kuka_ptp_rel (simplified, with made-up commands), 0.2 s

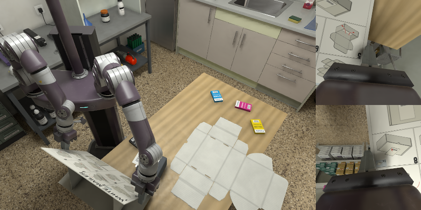R joints -49 10 47 97 -49 31 122, 352 18 146, 34 -20 -92, 48 88 -2, 0. L joints 30 42 20 71 32 37 -82, 564 398 164, 37 -16 -92, 45 89 2, 0. Torso joints 794. Base. Camera 820 480 993, -67 -4 -74, -4 100 -1

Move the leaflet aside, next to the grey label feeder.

R: PTP_REL {A1 0.06, A2 1.22, A3 1.77, A4 -1.58, A5 -1.95, A6 -0.93, A7 2.17}
L: PTP_REL {A1 -0.08, A2 1.22, A3 0.66, A4 -0.54, A5 0.97, A6 -1.14, A7 -1.15}
